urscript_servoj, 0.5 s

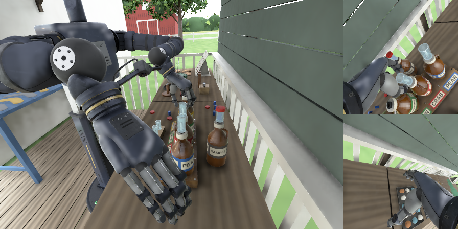R joints 91 65 -90 85 66 -62 44, 631 -441 347, 0 0 -100, 95 -30 0, 96, tips 15 -26 115, 21 120 115, 4 120 116, -13 121 113, -28 116 93. L joints 83 18 -91 103 45 -85 84, 538 -21 290, 2 2 -100, -100 6 -2, 39, tips 15 -20 124, 24 -74 126, 7 -74 125, -10 -40 63, -21 -39 57. Torso joints 783. Base. Camera 753 -597 583, -37 80 -48, 92 39 -6
servoj([1.5945, 1.1296, -1.5781, 1.4916, 1.1474, -1.0891, 0.7738]) # right
rq_move(0) # right
set_thumb([0.015, -0.026, 0.115]) # right
set_index([0.021, 0.120, 0.115]) # right
set_middle([0.004, 0.120, 0.116]) # right
set_ring([-0.013, 0.121, 0.113]) # right
set_little([-0.028, 0.116, 0.093]) # right
servoj([1.4439, 0.3055, -1.5830, 1.8008, 0.7793, -1.4835, 1.4647]) # left
rq_move(151) # left
set_thumb([0.015, -0.020, 0.124]) # left
set_index([0.024, -0.074, 0.126]) # left
set_middle([0.007, -0.074, 0.125]) # left
set_ring([-0.010, -0.040, 0.063]) # left
set_little([-0.021, -0.039, 0.057]) # left
set_torso([0.783])
set_base([0.000, 0.000, 0.0000])

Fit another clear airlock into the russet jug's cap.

servoj([1.5929, 1.1282, -1.5790, 1.4916, 1.1453, -1.0880, 0.7762]) # right
set_little([-0.028, 0.117, 0.093]) # right
servoj([1.5086, 0.4380, -1.4974, 1.9668, 0.9198, -1.4023, 1.2083]) # left
rq_move(144) # left
set_thumb([0.015, -0.019, 0.124]) # left
set_index([0.024, -0.075, 0.126]) # left
set_middle([0.007, -0.075, 0.125]) # left
set_ring([-0.010, -0.040, 0.065]) # left
set_little([-0.022, -0.039, 0.059]) # left
set_torso([0.784])
set_base([0.000, 0.000, -0.0003])
